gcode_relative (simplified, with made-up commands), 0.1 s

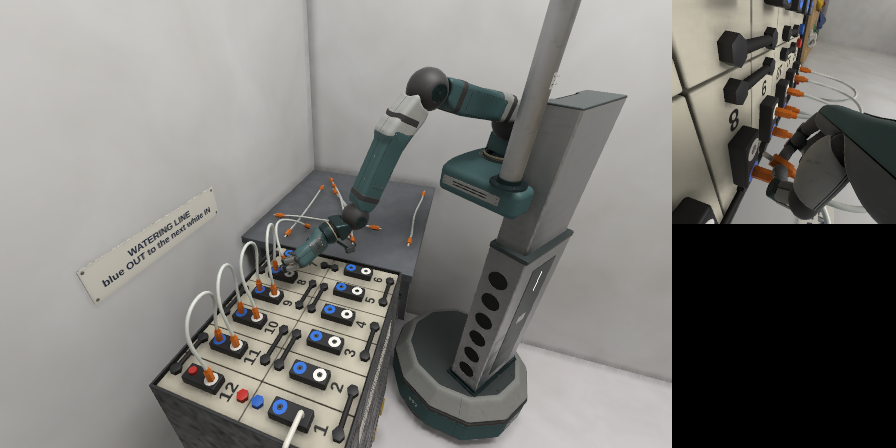R 220 692 915, 66 53 -54, -58 81 8, 2, tips 17 33 107, 18 56 110, 6 46 61. Base. Camera -427 950 1479, 70 -47 -54, -56 -83 -1

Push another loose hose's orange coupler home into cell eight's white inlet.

G91 G1 X0.5 Y0.6 Z-2.8 A-0.5 B0.3 C-0.1 S0.0
